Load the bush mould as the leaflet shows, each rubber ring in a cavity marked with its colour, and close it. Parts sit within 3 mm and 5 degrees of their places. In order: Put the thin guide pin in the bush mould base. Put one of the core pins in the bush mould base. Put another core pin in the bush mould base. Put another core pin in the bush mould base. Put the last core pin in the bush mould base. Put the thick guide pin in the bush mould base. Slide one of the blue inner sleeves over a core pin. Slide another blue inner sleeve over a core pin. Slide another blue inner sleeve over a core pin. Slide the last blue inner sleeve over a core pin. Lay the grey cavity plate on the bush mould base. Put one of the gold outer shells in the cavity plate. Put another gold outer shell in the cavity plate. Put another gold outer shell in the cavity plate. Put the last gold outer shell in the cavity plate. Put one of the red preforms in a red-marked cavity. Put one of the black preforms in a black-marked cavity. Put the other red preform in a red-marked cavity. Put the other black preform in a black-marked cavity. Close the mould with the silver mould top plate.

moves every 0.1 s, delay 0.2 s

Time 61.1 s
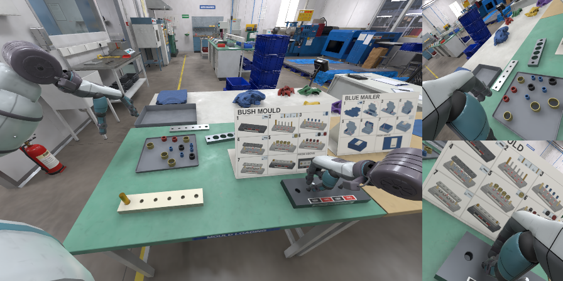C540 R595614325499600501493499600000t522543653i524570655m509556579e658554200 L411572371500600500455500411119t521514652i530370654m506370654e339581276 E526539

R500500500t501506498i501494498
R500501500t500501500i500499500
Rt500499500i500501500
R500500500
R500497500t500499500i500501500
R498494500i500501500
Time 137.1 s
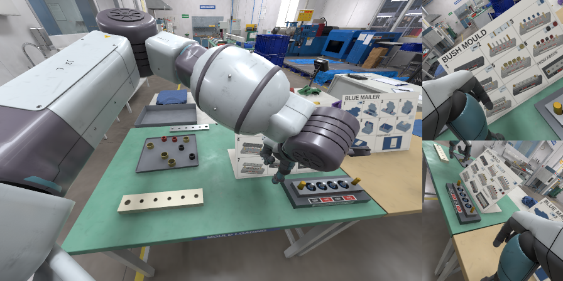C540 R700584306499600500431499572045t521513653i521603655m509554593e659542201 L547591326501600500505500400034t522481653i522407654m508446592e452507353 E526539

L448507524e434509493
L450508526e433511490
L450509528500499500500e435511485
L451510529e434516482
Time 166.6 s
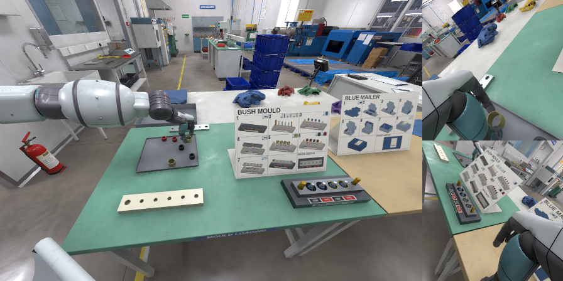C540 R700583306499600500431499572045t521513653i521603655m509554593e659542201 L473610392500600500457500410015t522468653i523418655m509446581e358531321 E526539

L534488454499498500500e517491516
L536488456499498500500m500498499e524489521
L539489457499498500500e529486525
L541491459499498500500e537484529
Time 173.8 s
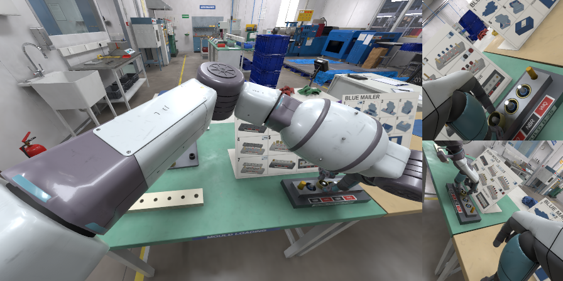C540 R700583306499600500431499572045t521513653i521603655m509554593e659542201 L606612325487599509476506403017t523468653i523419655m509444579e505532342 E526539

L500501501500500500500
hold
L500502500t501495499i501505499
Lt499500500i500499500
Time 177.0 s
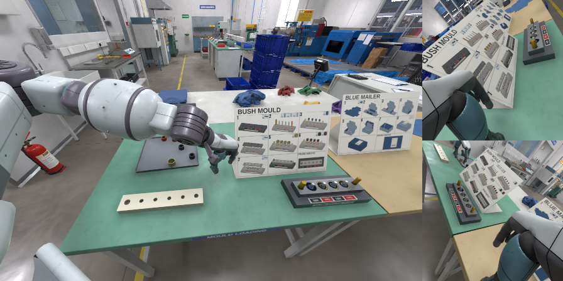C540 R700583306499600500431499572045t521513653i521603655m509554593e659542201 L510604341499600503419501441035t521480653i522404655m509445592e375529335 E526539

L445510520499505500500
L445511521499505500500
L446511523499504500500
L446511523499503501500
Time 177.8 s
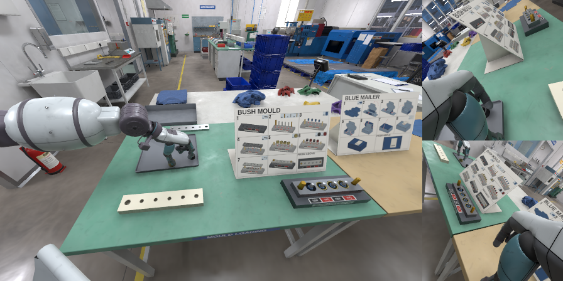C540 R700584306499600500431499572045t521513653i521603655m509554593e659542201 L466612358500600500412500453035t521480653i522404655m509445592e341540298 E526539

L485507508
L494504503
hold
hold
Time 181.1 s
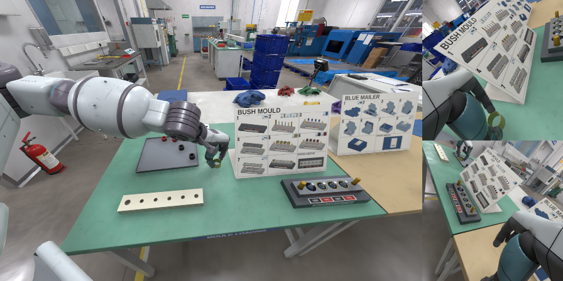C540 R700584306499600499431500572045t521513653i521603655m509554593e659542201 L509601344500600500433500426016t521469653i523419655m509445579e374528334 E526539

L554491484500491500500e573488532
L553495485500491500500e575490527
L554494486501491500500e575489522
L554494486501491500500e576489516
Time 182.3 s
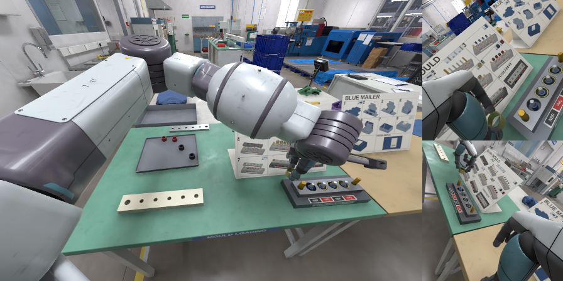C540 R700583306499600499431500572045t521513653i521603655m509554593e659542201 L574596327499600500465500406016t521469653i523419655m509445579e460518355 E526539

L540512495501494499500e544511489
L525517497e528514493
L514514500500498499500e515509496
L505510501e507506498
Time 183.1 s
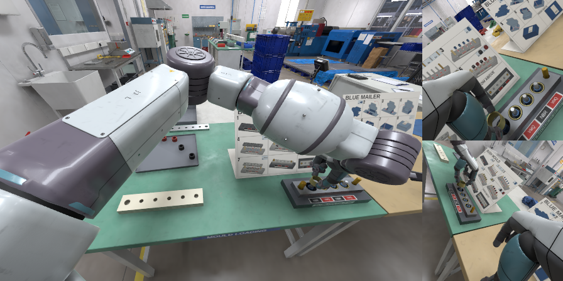C540 R700583306499600499431500572045t521513653i521603655m509554593e659542201 L595604324500600500475500403016t521469653i523419655m509445579e487524349 E526539

L500500500
L500501500
L500507500
L500514501
L500516501500498500500
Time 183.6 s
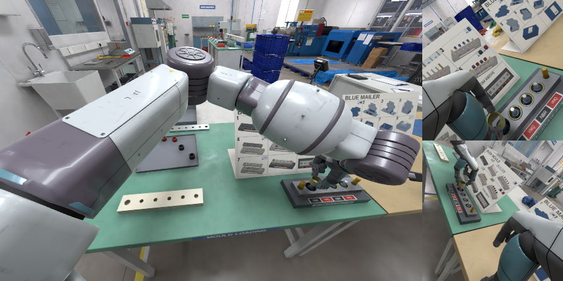C540 R700583306499600499431500572045t521513653i521603655m509554593e659542201 L595604324500600501475501403016t521469653i523419655m509445579e487524349 E526539

L500513501500495500500
L500508500500489500500
L499505499501484500500e516505494
L500503498501481500500e520505492
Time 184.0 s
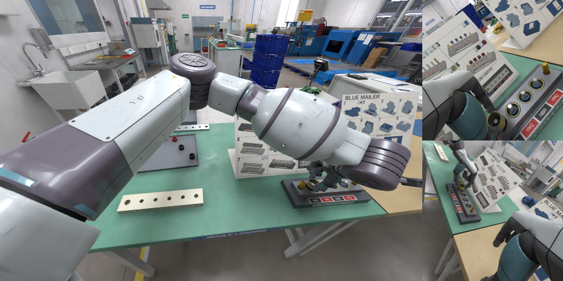C540 R700583306499600499431500572045t521513653i521603655m509554593e659542201 L595609325500600500478501403016t521469653i523419655m509445579e488528349 E526539

L500501499500480500500
L500501500500480501500
L500501501500480501500e518505492
L500502499500480500500e520497490
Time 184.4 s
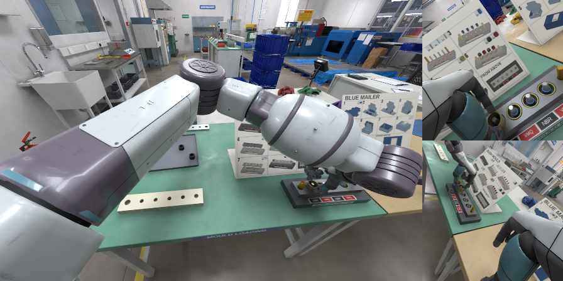C540 R700584306499600500431500572045t521513653i521603655m509554593e659542201 L595611324500600501502501400016t521468653i523419655m509445579e494531347 E526539

L500501499500481500500t502488498m500499499e518489490
L500502499501486500500
L500504500500492501500
L500504500500497501500
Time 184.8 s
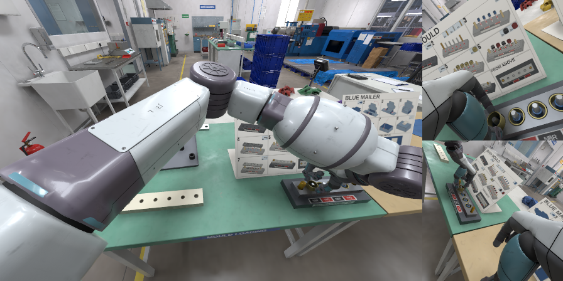C540 R700584306499600500431500572045t521513653i521603655m509554593e659542201 L594611324500600501530501404016t522468653i523419655m509445579e501531343 E526539

hold
hold
hold
Lt501494499i501506499
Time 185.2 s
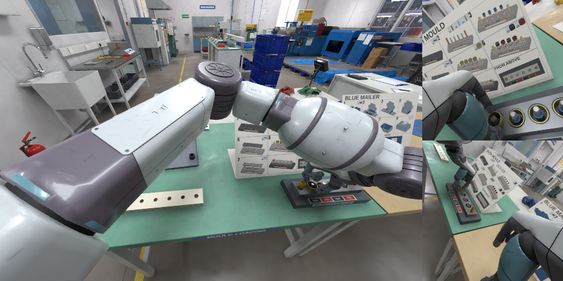C540 R700584306499600499431500572045t521513653i521603655m509554593e659542201 L595612324499600501536501407017t522468653i523419655m509444578e503531342 E526539

L500501500t500501500i500501500
Li500499500
L500501500
Lt500500499i500498500
Lt500501500
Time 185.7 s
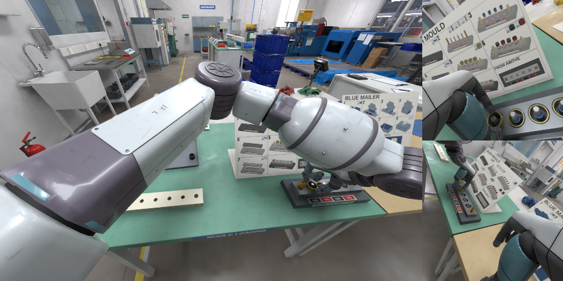C540 R700584306499600500431500572045t521513653i521603655m509554593e659542201 L595612324499600501536502407019t522470654i523418655m509444578e504531342 E526539

L500498501t500505500i499494500m500500501
L499494500t500508500i499489500m500501506e499492500
L493484500t500506500i499490500m500501507e495473500
L484477499500501500500i499495500m500500507e486463503
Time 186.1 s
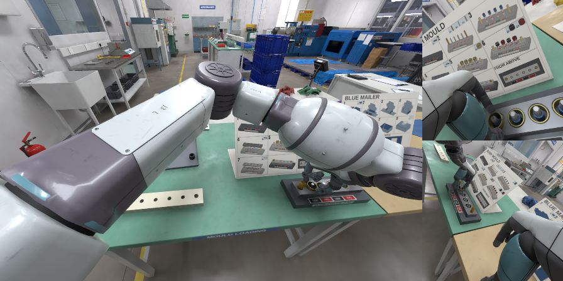C540 R700584306499600500431500572045t521513653i521603655m509554593e659542201 L595612324499600501536502407022t522472653i523416655m509444578e504531342 E526539

L469474499500503500500t499500500m499500507e473467509
L456479498499505500500m499500507e461479515
L447483501499506500500t500499500m500501506e450483518
L444488503499507500500m500500502e447482516
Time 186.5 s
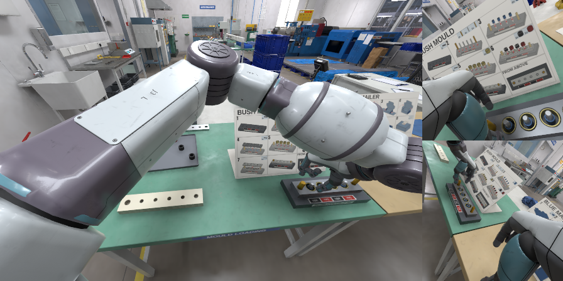C540 R700584306499600500431499572045t521513653i521603655m509554593e659542201 L590606325500600502535502406031t522478653i522407655m509445586e498520343 E526540

L443492504500508501500m500500501e448470510
L443494505500508501500m500500501e445471508
L444494508500509501500e440480508
L443498511499509501500e435491508
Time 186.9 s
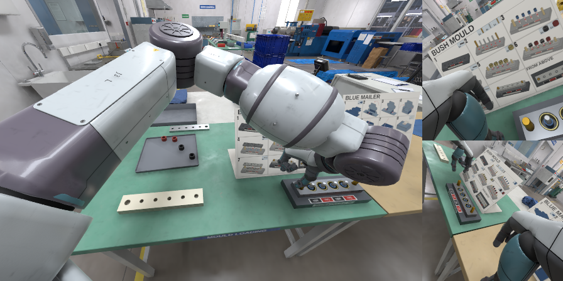C540 R700584306499600499431500572045t521513653i521603655m509554593e659542201 L567599325501600501525501403030t521477653i521407655m508445592e478511350 E526539

L444499515499510501500e430495506
L444500518499510501500e425506504
L445502520499511501500
L447503523500512500500
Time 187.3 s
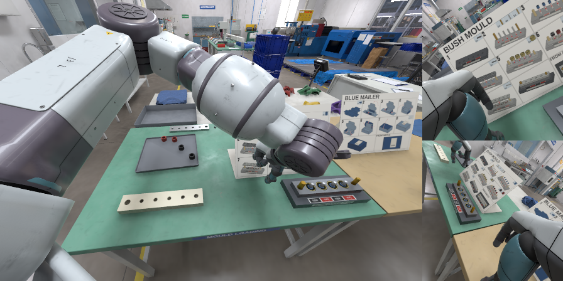C540 R700584306499600500431499572045t521513653i521603655m509554593e659542201 L547598329500600501514501401030t521477653i521407655m509446593e452505353 E526539

L449503526500512500500e417507487
L450504528500512500500e416509481
L451505531500512500500e417513475
L452506533500513500500e419517469
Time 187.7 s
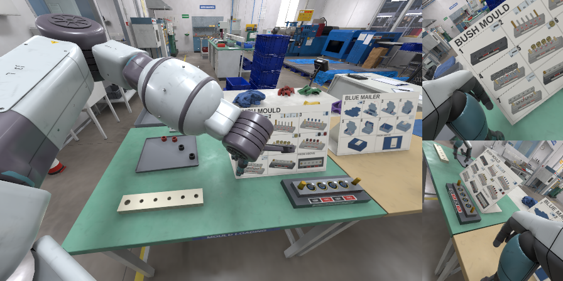C540 R700583306499600500431499573045t521513653i521603655m509554593e659542201 L523599339500600500496500400030t521477653i521407655m509446593e419510351 E526539

L454506536500513500500e423519465
L456507538500513500500e430520463
L458507539500513500500e440521463
L458509539500513500500e447522463
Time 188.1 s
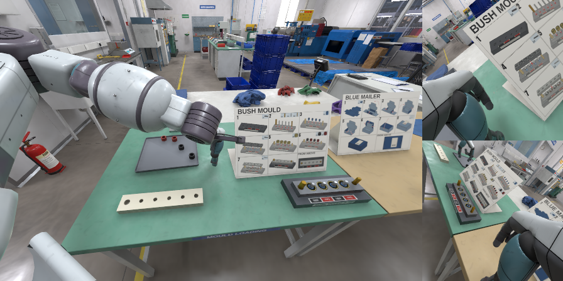C540 R700583306499600499431500572045t521513653i521603655m509554593e659542201 L504600352500600500478500402030t521477653i521407655m509446593e386515340 E526539

L459509540500512500500
L460509542501512499500e462525467
L460510542501512499500e468524470
L460510542500512500500
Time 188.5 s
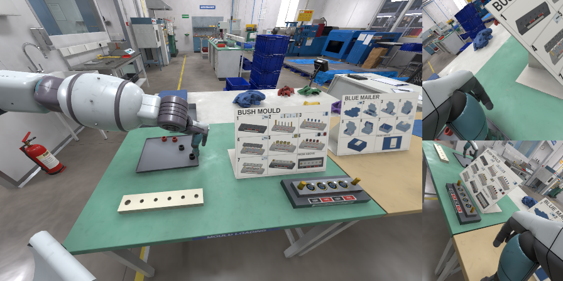C540 R700584306499600500431499573045t521513653i521603655m509554593e659542201 L489604366500600500463499407030t522477653i521407655m509446593e364524326 E526539

L461509541500512500500
L461511541500511500500
L460512541501511500500
L461512540501510500500
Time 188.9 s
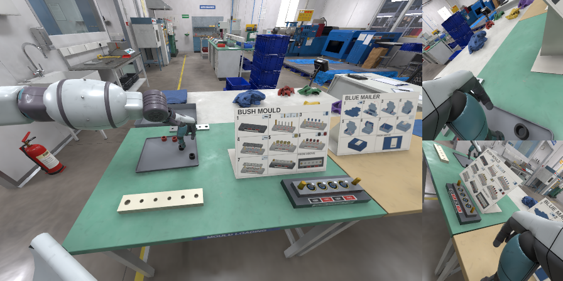C540 R700583306499600500431499572045t521513653i521603655m509554593e659542201 L472608385500600499446499416030t522477653i521407655m509446593e354532316 E526539

L464512536501509500500e496502497
L469512531500508500500e500500501
L477510523500506500500e501499502
L485510515500504500500e501500502
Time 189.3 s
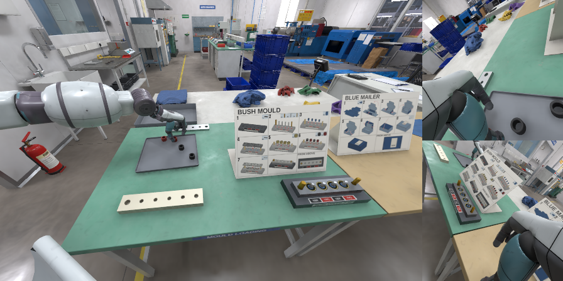C540 R700583306499600500431499572045t521513653i521603655m509554593e659542201 L458612399500600500435500424030t522477653i521407655m509446593e351534313 E526539

L493505507
L497502502
hold
hold
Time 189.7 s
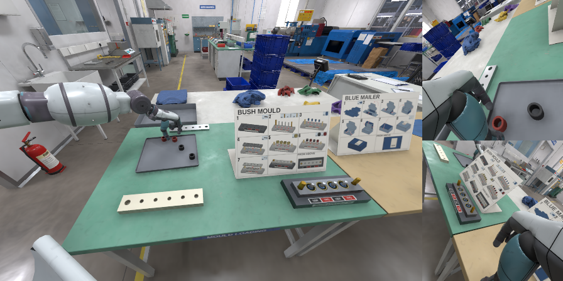C540 R700584306499600499431500572045t521513653i521603655m509554593e659542201 L449617408500600499430500429030t522477653i521407655m509446593e351534313 E526539

hold
L501506500t500497500i501503500
L501511500t500493500i501507500
L501513500t500490500i501510500
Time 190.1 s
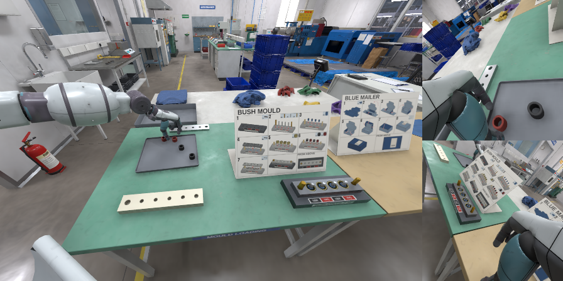C540 R700584306499600500431500572045t521513653i521603655m509554593e659542201 L449617408500600499430500429030t522477653i521407655m509446593e351534313 E526539

L501511501t500489500i501511500
L500507500t500497500i500504500
Lt500497499i500504499m500500499
Lt500493498i501507498m500500496
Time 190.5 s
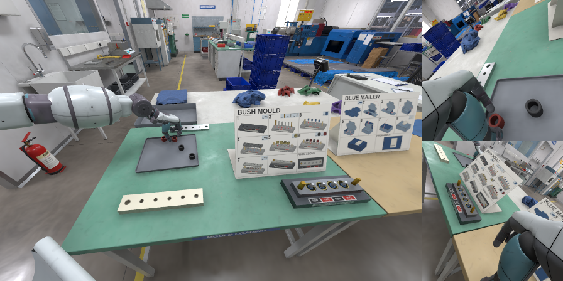C540 R700584306499600499431500572045t521513653i521603655m509554593e659542201 L450621408500600499430500429016t522467653i523416655m509446593e352535314 E526539

Lt501489497i502511497
Lm500500496
Lt501491498i501509498m500500496
L500496500m500500496
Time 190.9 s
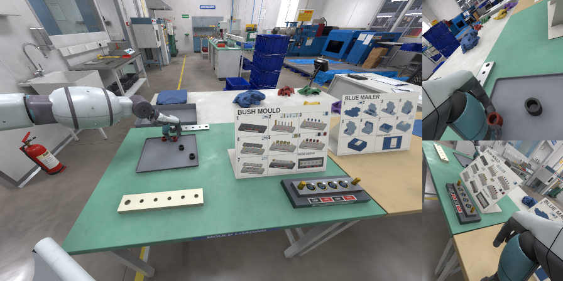C540 R700584306499600500431500572045t521513653i521603655m509554593e659542201 L449622408500600499430500429011t522464652i523420654m509446590e352535314 E526539

L501491499m500500496
L505484493t501491498i501508498m500500496
L511480485500499500500
L519478474i501508498m500500496
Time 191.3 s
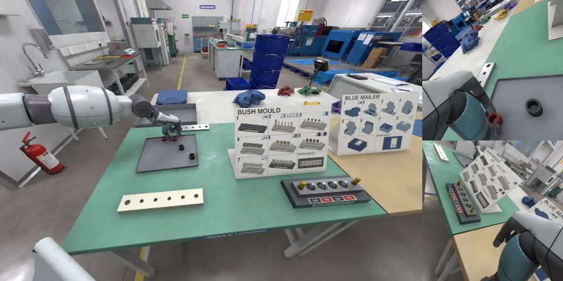C540 R700584306499600499431500572045t521513653i521603655m509554593e659542201 L450620408500600500430500429009t522463652i523422654m509445585e352535314 E526539

L527480464500498500500
L531483459500498500500
L534485457500498500500m500499498
L536487458500497500500
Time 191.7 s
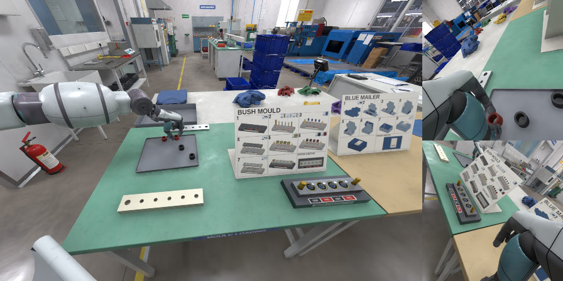C540 R700584306499600500431499572045t521513653i521603655m509554593e659542201 L456612399500600500431500428009t522463652i523422654m509445581e350535311 E526539

L538489458500497500500
L539491459499497500500
L539492460499497500500
L541492462499497500500e519490521
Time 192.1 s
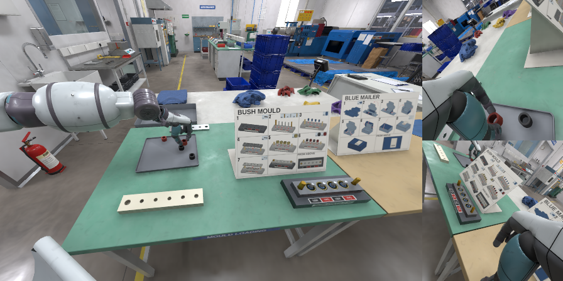C540 R700584306499600500431500572045t521513653i521603655m509554593e659542201 L468607384500600501434501425009t522463652i523422654m509444579e350535312 E526539

L542492463500497500500e524486526
L544492464500496500500e530484531
L545493465499496500500e537484534
L546494467499496500500e541485536
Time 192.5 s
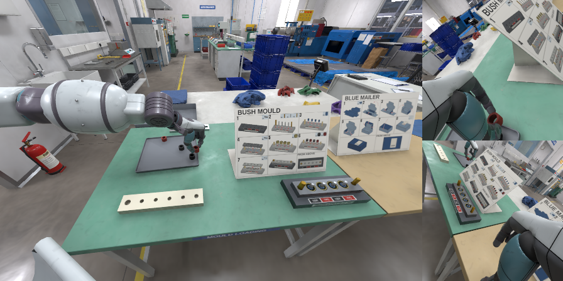C540 R700584306499600500431500572045t521513653i521603655m509554593e659542201 L486603365500600500437500422009t522463652i523422654m509444579e358531320 E526539

L547495469500496500500e548484537
Re500499500 L548495470500495500500
L549495472500495500500e561487537
L552493474500495499500e565487534
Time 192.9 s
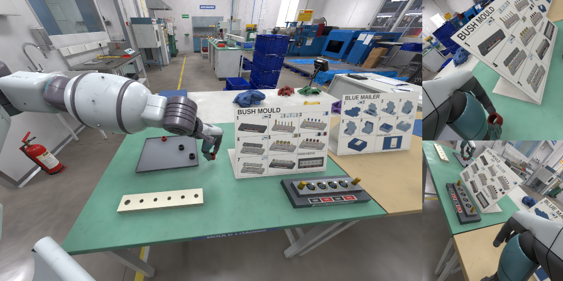C540 R700583306499600500431500573045t521513653i521603655m509554593e659542201 L504600351500600500442500418009t522463652i523422654m509444579e374524334 E526539

L551498475499495500500e570490531
L552497478500495500500e571490527
L554495480500495500500e574491522
L554499482500495500500e573494518
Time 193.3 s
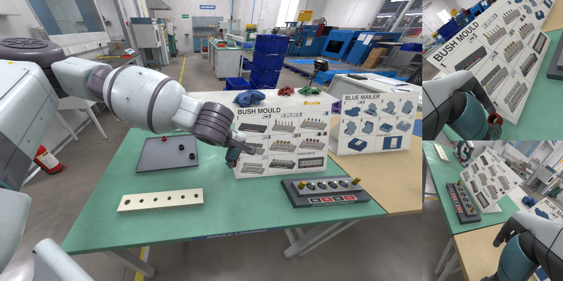C540 R700584306499600499431500572045t521513653i521603655m509554593e659542201 L524599340500600500449500414009t522463652i523422654m509444579e400518348 E526539

L554498484500495500500e573494512
L555497486501495500500e571495508
L555498488501495500500e569498504
L556498490500495499500e565498500
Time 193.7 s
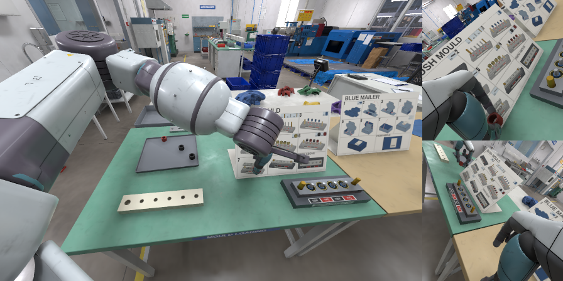C540 R700584306499600500431500573045t521513653i521603655m509554593e659542201 L546598333500600500455500411009t522463652i523422654m509444579e430516355 E526539

L556499491500495499500e562500497
L556500493500496499500e561500493
L556501494501496500500
L556501496501496499500
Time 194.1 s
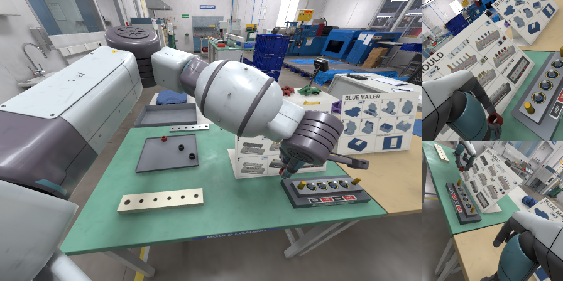C540 R700583306499600499431500573045t521513653i521603655m509554593e659542201 L568597328500600500462500408009t522463652i523422654m509444579e457515355 E526539

L556502497500496499500e554507487
L556503499500496499500e552505485
L556503501501496499500e551506482
L555506501501497499500e549510481
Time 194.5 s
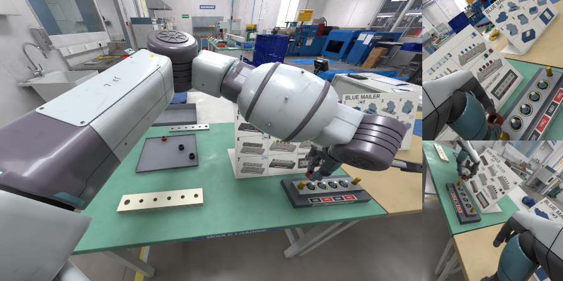C540 R700583306499600499431500573045t521513653i521603655m509554593e659542201 L591597326500600500467500406009t522463652i523422654m509444579e480517350 E526539

L555506502501497499500e546512480
L550508503501497499500e542513480
L542510503e534523484
L529513503500499499500e522532491
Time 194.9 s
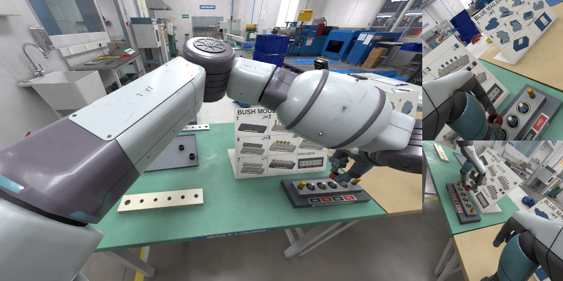C540 R700584306499600500431500573045t521513653i521603655m509554593e659541201 L611599326500600500471500404009t522463652i523422654m509444579e501520342 E526539

L518512504e512532496
L507509504e505522499
L502503501501500499500
Lt502491498
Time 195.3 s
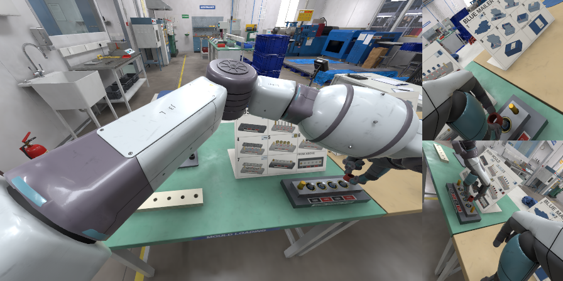C540 R700584306499600500431500573045t521513653i521603655m509554593e659542201 L627604326500600500474500403009t522463652i523422654m509444579e511531337 E526539

hold
hold
L501508501e499514501
L501515500500499500500e501527500
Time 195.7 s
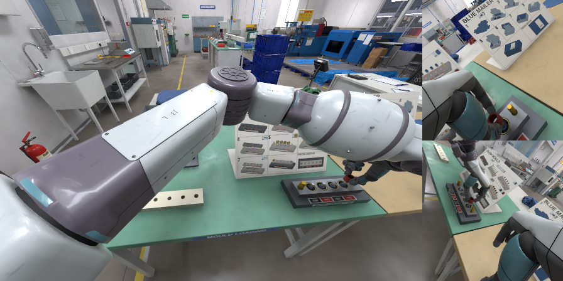C540 R700583306499600500431500572045t521513653i521603655m509554593e659542201 L628605327500600501474501403009t522463652i523422654m509444579e512533337 E526539

L501518500500497500500e501530499
L501513500500495500500e503525497
L500508500500489500500e509523493
L500505499500483500500e514518489
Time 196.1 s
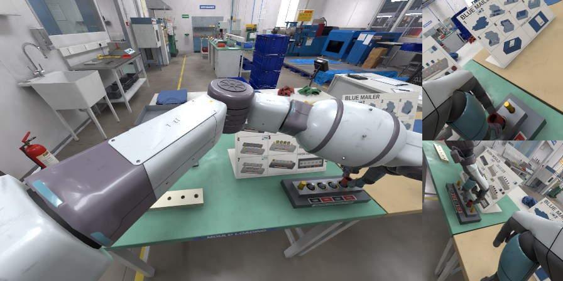C540 R700584306499600499431500572045t521513653i521603655m509554593e659542201 L628609326500600501476501403009t522462652i523422654m509444579e512541337 E526539

L500502500501480500500
L500502500501480500500
L500502500500480500500e519501486
L500501499500480500500
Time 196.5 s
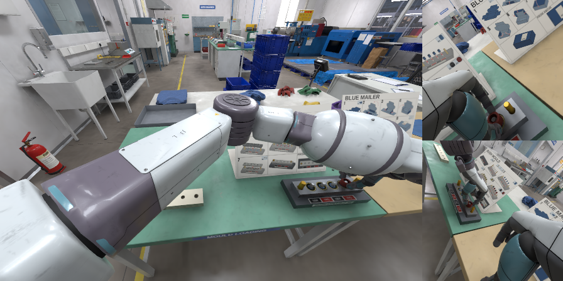C540 R700584306499600499431500572045t521513653i521603655m509554593e659542201 L628611327501600500492500400010t522463653i523421654m509444579e516548333 E526539

L500501500500480500500e517499486
L500502499500482501500
L501501500500486501500
L501502500500492500500
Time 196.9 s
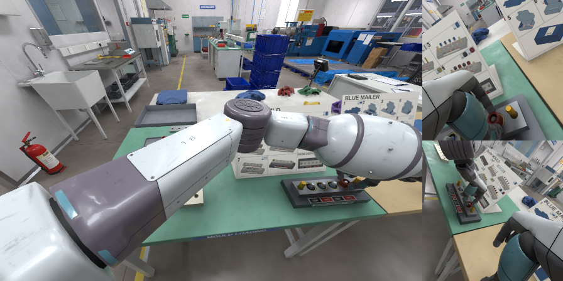C540 R700584306499600499431500572045t521513653i521603655m509554593e659542201 L628612326501600501520500402011t522463653i523420654m509444579e523549328 E526539

L500501501501496500500
hold
hold
hold
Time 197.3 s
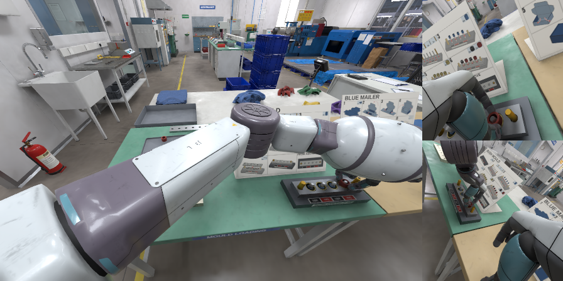C540 R700584306499600500431500572045t521513653i521603655m509554593e659542201 L628612327501600501537500407011t522464653i523420654m509444579e526550325 E526539

hold
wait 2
L500501500t501494499i501507499
Lt500499500i500501500
Lt500501500i500499500
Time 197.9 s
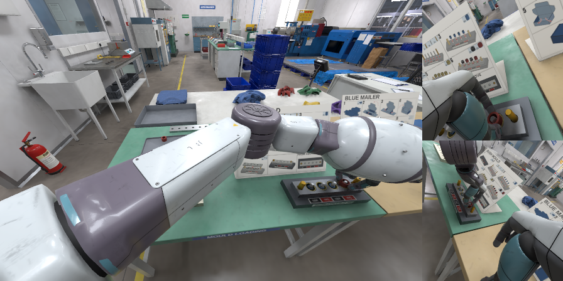C540 R700584306499600500431500572045t521513653i521603655m509554593e659542201 L628612327500600501537501407011t522464653i523420654m509444579e527550325 E526539

L500502500
Lt500501500i500499500
L500501500t500501500i500499500
L500498500t500505500i499496500
